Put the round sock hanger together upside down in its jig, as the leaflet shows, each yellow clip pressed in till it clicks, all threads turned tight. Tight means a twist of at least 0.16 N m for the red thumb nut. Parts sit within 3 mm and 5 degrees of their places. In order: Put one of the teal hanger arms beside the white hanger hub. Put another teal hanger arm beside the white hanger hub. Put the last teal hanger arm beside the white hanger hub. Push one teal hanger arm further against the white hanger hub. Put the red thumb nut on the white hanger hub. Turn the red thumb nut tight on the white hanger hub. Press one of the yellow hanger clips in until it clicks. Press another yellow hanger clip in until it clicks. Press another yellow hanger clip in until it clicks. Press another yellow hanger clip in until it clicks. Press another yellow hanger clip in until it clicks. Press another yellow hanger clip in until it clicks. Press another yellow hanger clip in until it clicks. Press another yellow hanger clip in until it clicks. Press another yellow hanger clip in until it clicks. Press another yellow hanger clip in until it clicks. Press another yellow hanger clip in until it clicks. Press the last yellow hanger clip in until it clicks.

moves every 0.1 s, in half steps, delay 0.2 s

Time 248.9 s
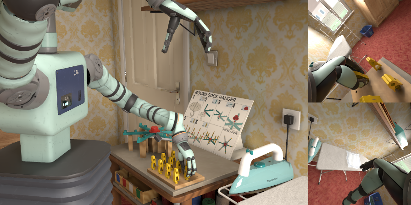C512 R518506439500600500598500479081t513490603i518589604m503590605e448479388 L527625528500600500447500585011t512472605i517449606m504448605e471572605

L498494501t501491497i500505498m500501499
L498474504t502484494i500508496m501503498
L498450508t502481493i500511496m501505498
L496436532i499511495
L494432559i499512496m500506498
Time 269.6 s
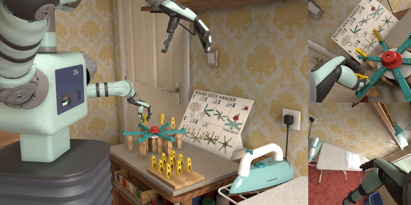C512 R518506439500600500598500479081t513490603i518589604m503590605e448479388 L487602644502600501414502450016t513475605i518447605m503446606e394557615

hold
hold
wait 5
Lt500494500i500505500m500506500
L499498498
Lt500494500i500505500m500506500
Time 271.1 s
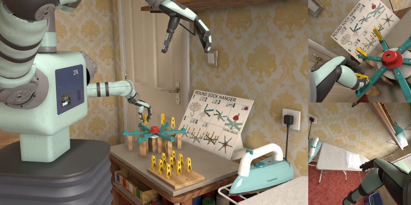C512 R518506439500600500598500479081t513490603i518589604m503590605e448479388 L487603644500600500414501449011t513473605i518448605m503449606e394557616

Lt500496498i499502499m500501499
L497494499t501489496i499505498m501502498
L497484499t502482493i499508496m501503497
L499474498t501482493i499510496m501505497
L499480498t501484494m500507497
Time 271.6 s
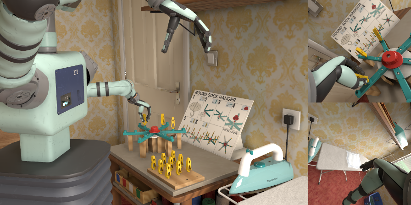C512 R518506439500600500598500479081t513490603i518589604m503590605e448479388 L487602644500600500414500449006t513470604i518451605m503452605e394557616

hold
hold
hold
hold
hold
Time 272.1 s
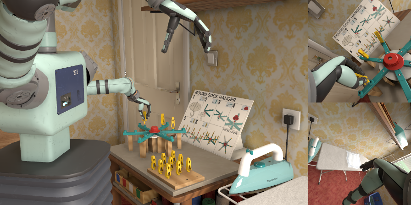C512 R518506439500600500598500479081t513490603i518589604m503590605e448479388 L487599644500600500414501449004t513469604i517452605m503452605e394555617

hold
L499496498500504500500
L499496498500510500500
L497496499500512500500t500486495
L499496498500512500500
L499496498500512500500
L499496498500512500500
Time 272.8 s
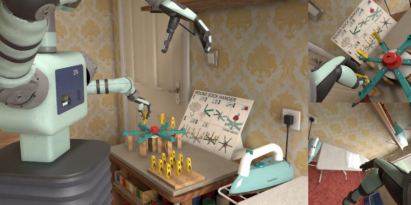C512 R518506439500600500598500479081t513490603i518589604m503590605e448479388 L487599644500600500411500454004t513469604i517452605m503452605e394554617

L499496498500510500500e500500500
L498496497500510500500e500500500
L498496497500512500500e498498501
L497496499500512500500
L497496499500512500500
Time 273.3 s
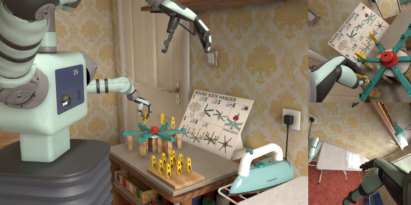C512 R518506439500600500598500479081t513490603i518589604m503590605e448479388 L487599644500600500407500464004t513469604i517452605m503452605e394553618

L499496498500512500500
L499496498500512500500
L499496498500512500500
L499496498500510500500t499486494
L497496499499510498500
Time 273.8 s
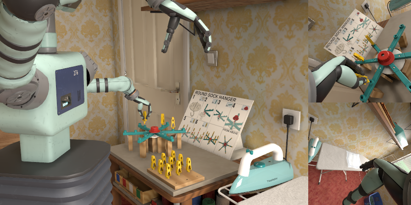C512 R518506439500600500598500479081t513490603i518589604m503590605e448479388 L487599644500600500403500475004t513469604i517452605m503452605e394551618

L497496499499512498500
L499496498500512500500
L499496498500512500500
L499496498500512500500
L499496498500512500500
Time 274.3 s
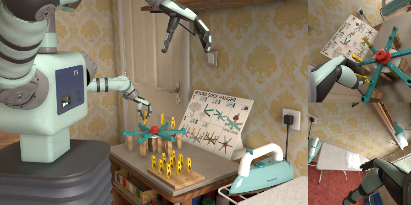C512 R518506439500600500598500479081t513490603i518589604m503590605e448479388 L486599644500600499401500486004t512469604i517452605m503452605e394551619

L498496497502512499500
L498496497502512499500
L499496498500510500500
L499496498500510500500
L497498499500512500500
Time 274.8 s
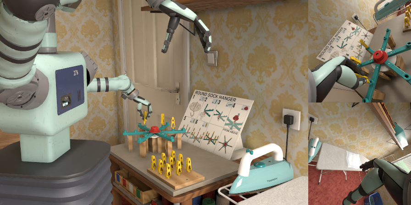C512 R518506439500600500598500479081t513490603i518589604m503590605e448479388 L486599644501600500400501498004t512469604i517452605m503452605e395551619

L497498499500512500500t500486495i500508497m501508496
L499496498500510500500
hold
hold
hold
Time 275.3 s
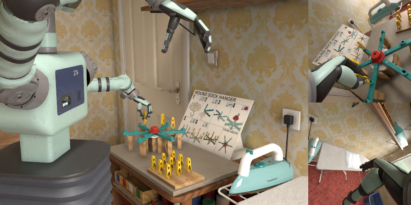C512 R518506439500600500598500479081t513490603i518589604m503590605e448479388 L486599644501600500400501508004t512469604i517453605m503452605e396551620

hold
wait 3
L500500496500490500500
L500506496500482500500
L500508496500488500500
L498512497
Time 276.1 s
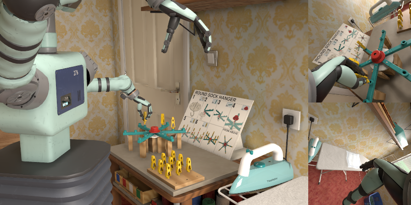C512 R518506439500600500598500479081t513490603i518589604m503590605e448479388 L487600643500600500400500503004t512469604i517453605m503452605e396551620

L499516498
L499520498
L499518498
L497520499t501485495i500506498
L498518501
